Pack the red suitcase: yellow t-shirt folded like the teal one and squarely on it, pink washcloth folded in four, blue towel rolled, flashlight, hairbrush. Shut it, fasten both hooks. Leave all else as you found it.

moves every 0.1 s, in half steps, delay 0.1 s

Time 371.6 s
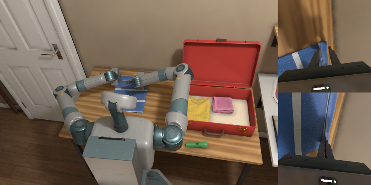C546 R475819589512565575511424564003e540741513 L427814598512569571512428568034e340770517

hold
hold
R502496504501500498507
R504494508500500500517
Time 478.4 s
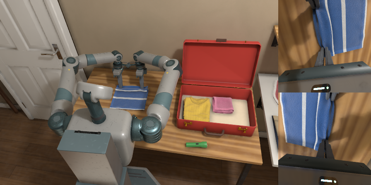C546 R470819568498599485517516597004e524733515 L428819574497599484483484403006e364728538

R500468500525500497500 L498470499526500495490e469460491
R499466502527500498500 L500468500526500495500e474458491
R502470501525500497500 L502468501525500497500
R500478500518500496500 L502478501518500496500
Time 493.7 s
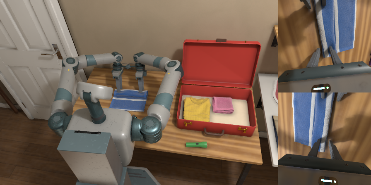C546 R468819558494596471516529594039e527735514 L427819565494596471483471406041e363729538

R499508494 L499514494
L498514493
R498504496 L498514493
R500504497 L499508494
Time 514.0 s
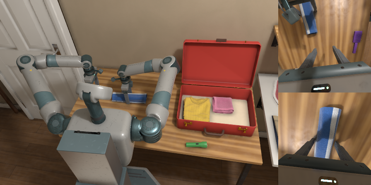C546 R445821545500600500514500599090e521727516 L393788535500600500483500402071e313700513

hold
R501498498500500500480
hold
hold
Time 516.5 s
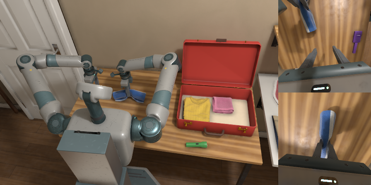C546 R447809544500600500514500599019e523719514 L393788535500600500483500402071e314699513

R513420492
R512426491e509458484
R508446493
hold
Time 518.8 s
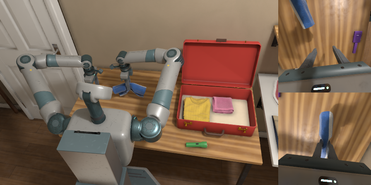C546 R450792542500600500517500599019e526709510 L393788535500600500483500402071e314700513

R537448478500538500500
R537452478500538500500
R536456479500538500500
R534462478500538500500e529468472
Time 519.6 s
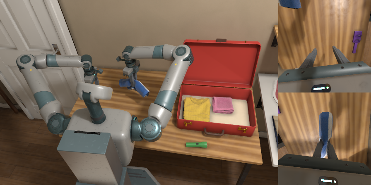C546 R461779536500600500556500583019e537699500 L393788535500600500483500402071e314700513

R536484479500538500500
R535484481500538500500
R535484481500540500500
R533484480500540500500
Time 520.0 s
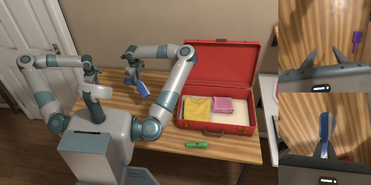C546 R467776533500600500573500569019e542696496 L393788535500600500483500402071e314700513

R532484481500542500500e522482474
R532486481500542500500
R532488481498542499500
R532488481500542500500
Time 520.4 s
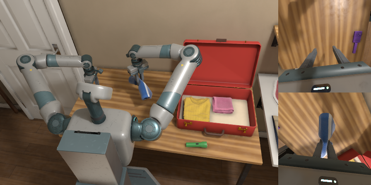C546 R472774530500600500587500550019e546694491 L393788535500600500483500402071e314700513

R532490481500542500500
R532490481501544498500
R532490481501544498500
R532490481498544499500e518486473
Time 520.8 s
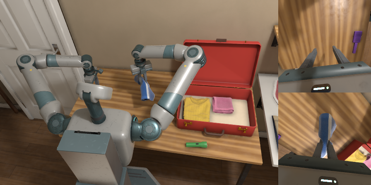C546 R478773527500600500596500527019e550692487 L393788535500600500483500402071e314700513

R530492480500544500500
R530494483500546500500
R529494482500546500500
R529496485500546500500
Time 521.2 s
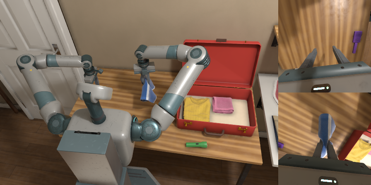C546 R483772525500600500600500502019e554689482 L393788535500600500483500402071e314700513

R526496485500544500500
R518498489500532500500
hold
R504498495
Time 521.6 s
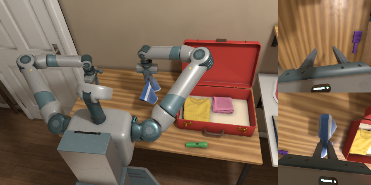C546 R487771523500600500598500480019e557688478 L393788535500600500483500402071e314700513

hold
hold
hold
hold
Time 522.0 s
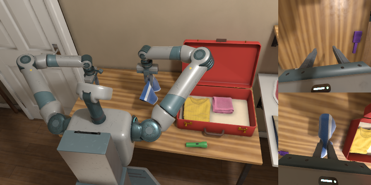C546 R487771522500600500598500479019e557688478 L393788535500600500483500402071e314700513

hold
hold
hold
hold
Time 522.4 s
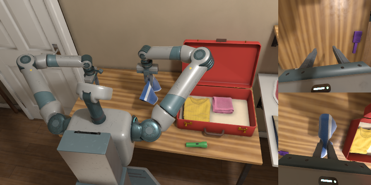C546 R487771522500600500598500479019e557688478 L393788535500600500483500402071e314700513

hold
hold
R501486498
R504476498
R505466496e498484489
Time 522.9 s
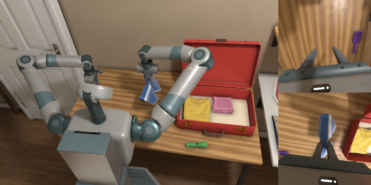C546 R487771522500600500598500479019e557688478 L393788535500600500483500402071e314700513

R505466496
R505474496
hold
hold
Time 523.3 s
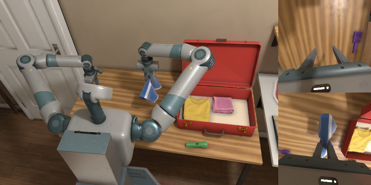C546 R488766522500600500598500479019e558686475 L393788535500600500483500402071e314700513

hold
hold
B499496500
B496488501
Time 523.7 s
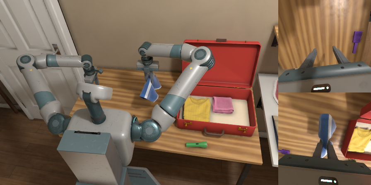C546 R488766522500600500598500479019e558686475 L393788535500600500483500402071e314700513

B493478501
B490469501
B487461500
B484453500
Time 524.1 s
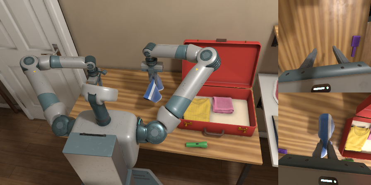C546 R496766518500600500598500479019e565686472 L402788531500600500483500401071e321700510

B482447501
B480441501
B479436501
B478433501
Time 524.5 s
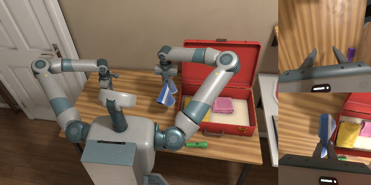C546 R517766507500600500598500479019e584686462 L422788520500600500483500401071e340700499

B477431501
B477430501
B477431501
B478433501
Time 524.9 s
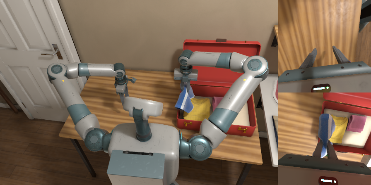C546 R544766494500600500598500479019e611686449 L449788506500600500483500401071e367700486

B479437501
B481441501
B482447501
B484453501
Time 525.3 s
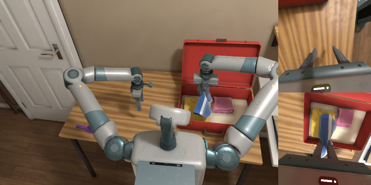C546 R568766482500600500598500480019e636686437 L473788494499600500484500401071e391700473

B487461501
B490469500
B493478500
B496488500
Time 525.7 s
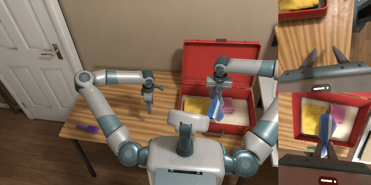C546 R583766475500600500598500480019e651686430 L488787487499600500484500401071e407700465

hold
hold
hold
hold
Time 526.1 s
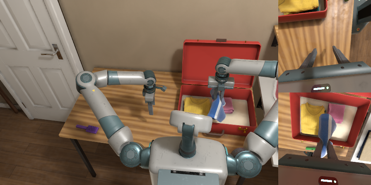C546 R584766475500600500598500480019e654686428 L489788487500600500484500401071e410700464

hold
hold
hold
hold
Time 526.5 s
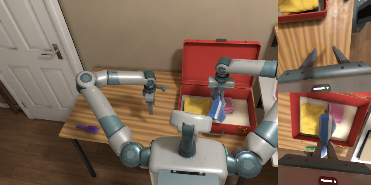C546 R584766474500600500598500480019e654686428 L489788486499600500484500401071e410700464

hold
hold
hold
hold
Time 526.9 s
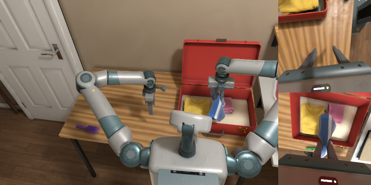C546 R584766475500600500598500480019e654686428 L489788486500600500484500401071e410700464

hold
hold
hold
hold
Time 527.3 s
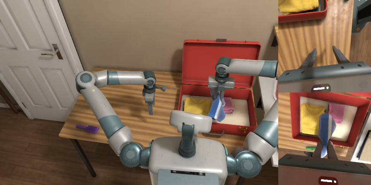C546 R584766475500600500598500480019e654686428 L489788486500600500484500401071e410700464

R540500513
R579502528501502498500
R611506539
R617508538500504497500e547536471
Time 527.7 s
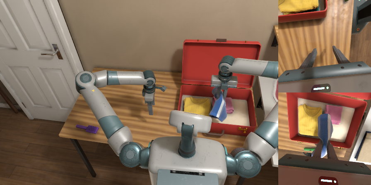C546 R591766477500600500598500480019e657688427 L489788486500600500484500401071e410700464

R606510535e538530476
R594512531501502496500e529526482
R581516526501502496500e524526488
R570520523499502494500e518524493
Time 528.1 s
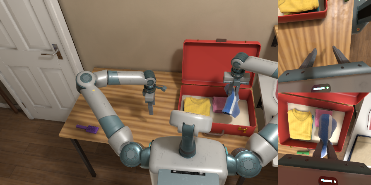C546 R609768484501600500598499479019e665693422 L489788486500600500484500401071e410700464

R558528519499502494500e512522501
R548536516499500494500e508522506
R539550515500500493500e506526512
R533560513500500493500e504528515
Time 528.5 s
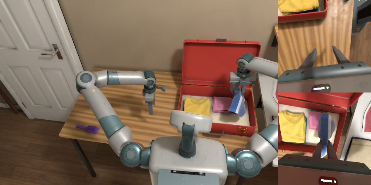C546 R619773487504600499598496478019e668697421 L489788486499600500484500401071e410700464

R528570509500500493500e502530517
R525572504500502493500e501528518
R523572500499502492500
R520568497
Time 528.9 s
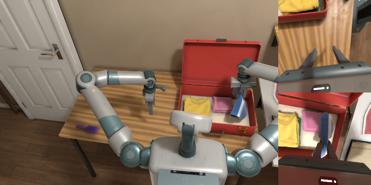C546 R623785489507600498597492478019e669702422 L489788486499600500484500401071e410700464

R515568496499500494500
R512564497499500494500
R508546496
hold
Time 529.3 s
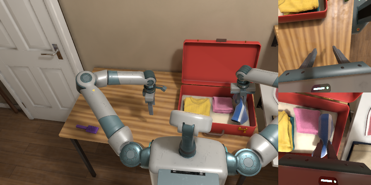C546 R626796488511599497597489478019e670707425 L489788486499600500484500401071e410700464

hold
hold
hold
hold
hold
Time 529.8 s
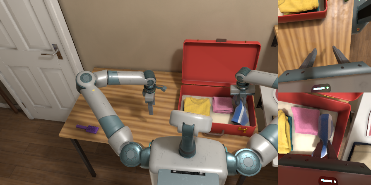C546 R627798488511599498597489478019e670708425 L489788486499600500484500401071e410700464

hold
R497498500
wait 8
R500496497500500497500
R505502496
